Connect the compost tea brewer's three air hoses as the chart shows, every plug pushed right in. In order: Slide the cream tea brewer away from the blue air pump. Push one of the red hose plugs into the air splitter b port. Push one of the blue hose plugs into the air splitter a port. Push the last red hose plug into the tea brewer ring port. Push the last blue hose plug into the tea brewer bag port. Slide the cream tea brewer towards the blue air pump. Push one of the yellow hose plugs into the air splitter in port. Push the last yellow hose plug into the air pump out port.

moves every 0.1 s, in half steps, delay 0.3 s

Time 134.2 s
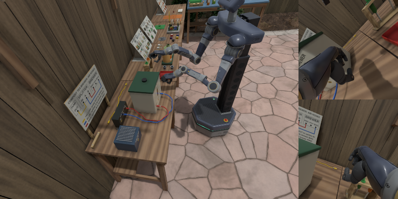C545 R481697576435575484424440525014t517526606i518567607m506544574r490540566l479539560e588726604 L507745544462592494591536478015t517474607i517432607m507457574r495461567l471462558e600718483

R550452526503536490500 L572478439522486476500e560496464
R550452526502536489500 L571478438521484477500e562496467
R548454525501534491500 L568478438522484479500
R545458523500532493500 L566478442522486479500
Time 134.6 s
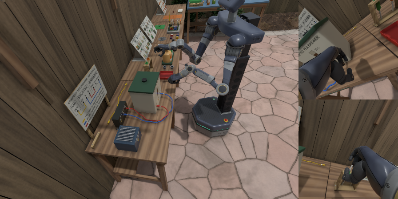C545 R493687583438578502430443543014t517526606i518567607m506544574r490540566l479539560e587723598 L524741532479598506597521491015t517474607i517432607m507457574r495461567l471462558e613718474

R539464521500528493500 L556482450520486482500
R532470517501522494500 L544486459516488486500
R522478514500516496500 L531490472511492490500
R513486510499510497500 L520492482506494494500
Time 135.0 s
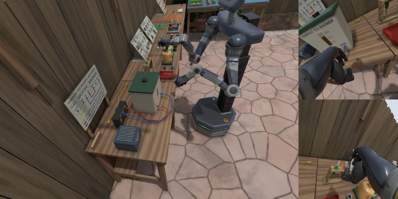C545 R503677589445582516440447560014t517526606i518567607m506544574r490540566l479539560e583716591 L540736520492597521600507504015t517474607i517432607m507457574r495461567l471462558e628718468

R508494507 L511496493
hold
L502498501
hold
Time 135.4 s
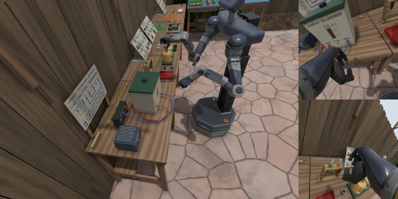C545 R507673591449583522445449566014t517526606i518567607m506544574r490540566l479539560e581711587 L546734514497596528599500510015t517474607i517432607m507457574r495461567l471462558e636719468

hold
hold
L501500503
R501500505 L500500504
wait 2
R502498504
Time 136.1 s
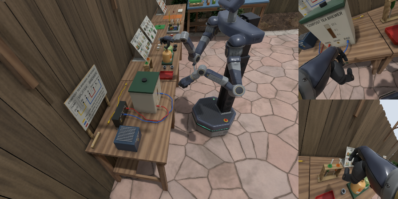C545 R507674591449583522445449566014t517526606i518567607m506544574r490540566l479539560e581711587 L546734514497596528599500510015t517474607i517432607m507457574r495461567l471462558e636718468

hold
B501501502
B505503510
B511506521
B517509533
